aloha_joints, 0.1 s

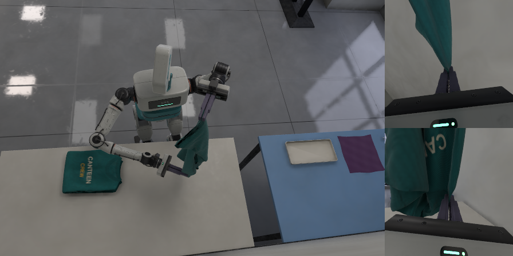R joints 77 42 -91 103 127 10 -48, 590 34 1051, 57 82 -2, 82 -57 1, 4. L joints 156 14 -101 37 129 -50 -7, 538 48 1681, 82 -58 3, 56 81 17, 3. Torso joints 328. Base. Camera 969 -224 2587, -39 22 -90, 26 96 12
[2.715, 0.239, -1.768, 0.651, 2.260, -0.866, -0.120, 0.03, 1.346, 0.727, -1.594, 1.803, 2.210, 0.169, -0.841, 0.03, 0.328, 0.000, 0.000, 0.000]

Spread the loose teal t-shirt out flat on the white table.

[2.720, 0.243, -1.780, 0.663, 2.255, -0.866, -0.069, 0.00, 1.646, 0.748, -1.857, 1.843, 2.401, 0.159, -0.895, 0.00, 0.329, 0.000, 0.000, 0.000]
